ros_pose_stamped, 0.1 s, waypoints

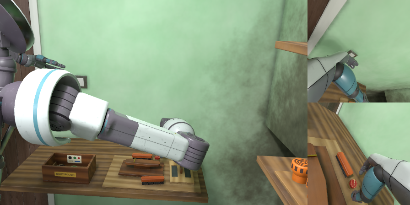R 746 -423 69, 14 -9 -99, 78 63 5, 41, tips 22 16 153, 21 99 154, 9 54 93. L 708 157 559, 15 -97 -20, -92 -21 34, 119, tips 21 14 152, 30 -130 154, 6 -130 154. Camera -679 -621 811, 94 15 -29, 17 -98 3
right_pose: {position: {x: 0.7460, y: -0.4230, z: 0.0694}, orientation: {x: 0.431, y: 0.899, z: -0.012, w: 0.083}}
right_gripper: {position: 0.0407}
right_thumb: {thumb_x: 0.0217, thumb_y: 0.0158, thumb_z: 0.1528}
right_index: {index_x: 0.0211, index_y: 0.0994, index_z: 0.1543}
right_middle: {middle_x: 0.0089, middle_y: 0.0543, middle_z: 0.0931}
left_pose: {position: {x: 0.7076, y: 0.1568, z: 0.5586}, orientation: {x: 0.668, y: -0.392, z: 0.399, w: 0.491}}
left_gripper: {position: 0.1190}
left_thumb: {thumb_x: 0.0214, thumb_y: 0.0135, thumb_z: 0.1519}
left_index: {index_x: 0.0299, index_y: -0.1296, index_z: 0.1536}
left_middle: {middle_x: 0.0058, middle_y: -0.1301, middle_z: 0.1545}

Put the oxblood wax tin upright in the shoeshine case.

right_pose: {position: {x: 0.7456, y: -0.4214, z: 0.0698}, orientation: {x: 0.427, y: 0.900, z: -0.012, w: 0.084}}
right_gripper: {position: 0.0410}
right_thumb: {thumb_x: 0.0217, thumb_y: 0.0159, thumb_z: 0.1528}
right_index: {index_x: 0.0216, index_y: 0.1004, index_z: 0.1541}
right_middle: {middle_x: 0.0089, middle_y: 0.0543, middle_z: 0.0932}
left_pose: {position: {x: 0.7078, y: 0.1574, z: 0.5590}, orientation: {x: 0.670, y: -0.391, z: 0.398, w: 0.490}}
